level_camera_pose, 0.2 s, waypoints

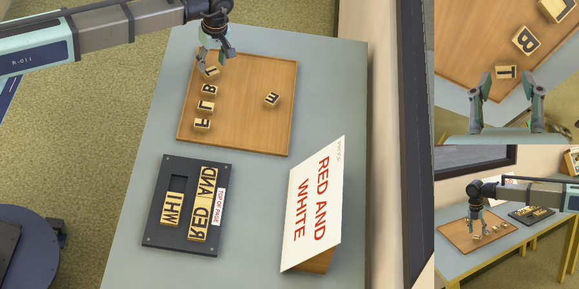R 66 1377 1382, 0 100 0, -87 0 -50, 54. Camera 1439, 5 78 62, 100 -6 0
R517844595500600500413500450054

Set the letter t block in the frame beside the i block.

R517844596500600500414500449054
